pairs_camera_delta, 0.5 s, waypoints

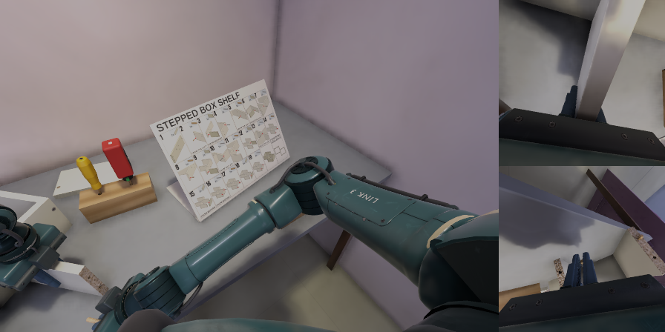R -285 306 454, -72 53 45, -18 49 -85, 6. L -422 242 513, 2 74 67, 17 -66 73, 18. Base. Head -22 42. Camera 577, 0 -74 -67

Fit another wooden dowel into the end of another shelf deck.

R: position x=+2 y=-24 z=+39 rotation rx=+0.5 ry=-0.7 rz=+0.0 grip=-6 | L: position x=+0 y=+1 z=-1 rotation rx=-0.4 ry=+0.0 rz=+0.1 grip=-18 | base forward=+0 left=+0 turn_left=+0.0
